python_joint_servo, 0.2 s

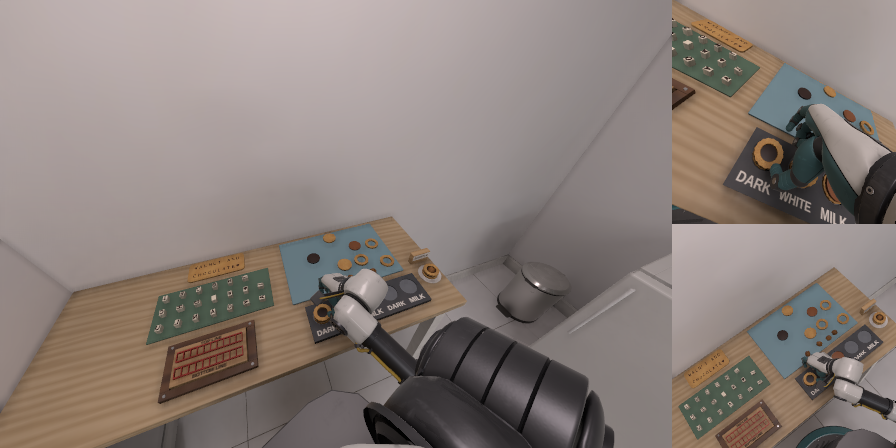R joints -19 19 136 9 -76 37, 346 -261 61, 9 23 -97, 94 -33 1, 38, tips 15 10 115, 15 83 116, 6 44 72, -10 42 62, -22 41 56. Torso joints 399. Base. Camera 60 -58 661, 58 -49 -65, -64 -77 1
arm.servo_j([-0.332, 0.324, 2.381, 0.154, -1.331, 0.654])
arm.gripper.move(0.038)
arm.move_thumb(0.015, 0.010, 0.115)
arm.move_index(0.015, 0.083, 0.116)
arm.move_middle(0.006, 0.044, 0.072)
arm.move_ring(-0.010, 0.042, 0.062)
arm.move_little(-0.022, 0.041, 0.056)
torso.move(0.399)
base.move(0.000, 0.000, 0.000)

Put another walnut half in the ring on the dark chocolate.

arm.servo_j([-0.339, 0.436, 2.348, 0.115, -1.316, 0.877])
arm.gripper.move(0.039)
arm.move_index(0.015, 0.083, 0.115)
arm.move_middle(0.006, 0.044, 0.073)
arm.move_ring(-0.010, 0.042, 0.064)
arm.move_little(-0.021, 0.040, 0.059)
